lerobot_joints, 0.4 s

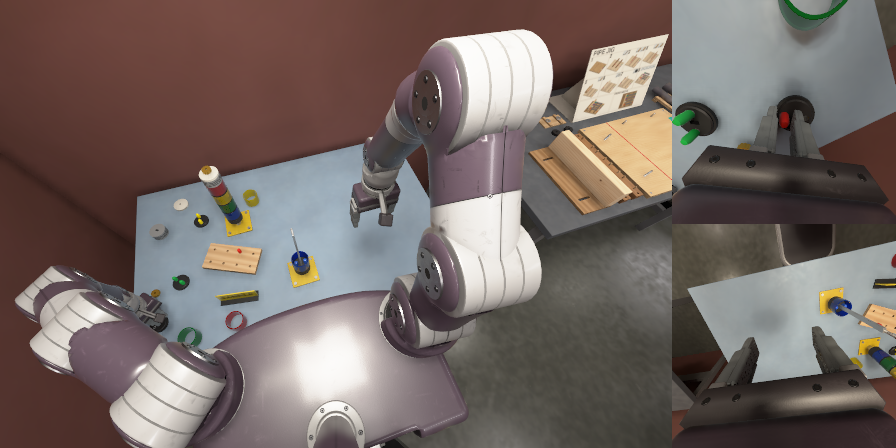R joints 5 2 29 123 0 26 -5, 330 -213 392, 0 0 -100, 0 100 0, 76. L joints 44 88 13 60 1 18 0, 366 483 31, 0 -1 -100, -70 72 0, 21. Torso joints 881. Base. Camera 6 -18 1000, 47 -15 -87, -30 -95 0
{"right_j1.pos": 5.3, "right_j2.pos": 1.9, "right_j3.pos": 28.6, "right_j4.pos": 122.7, "right_j5.pos": -0.3, "right_j6.pos": 26.4, "right_j7.pos": -4.9, "right_grip.pos": 80, "left_j1.pos": 44.0, "left_j2.pos": 88.4, "left_j3.pos": 13.4, "left_j4.pos": 60.1, "left_j5.pos": 0.5, "left_j6.pos": 18.2, "left_j7.pos": -0.4, "left_grip.pos": 23, "t1.pos": 881.2, "forward.pos": 0.0, "left.pos": 0.0, "turn_left.pos": 0.0}

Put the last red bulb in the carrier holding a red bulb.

{"right_j1.pos": 5.4, "right_j2.pos": 2.0, "right_j3.pos": 28.6, "right_j4.pos": 122.7, "right_j5.pos": -0.2, "right_j6.pos": 26.4, "right_j7.pos": -5.0, "right_grip.pos": 80, "left_j1.pos": 42.7, "left_j2.pos": 80.9, "left_j3.pos": 15.5, "left_j4.pos": 66.6, "left_j5.pos": 0.5, "left_j6.pos": 17.1, "left_j7.pos": -1.6, "left_grip.pos": 23, "t1.pos": 881.2, "forward.pos": 0.0, "left.pos": 0.1, "turn_left.pos": 0.0}
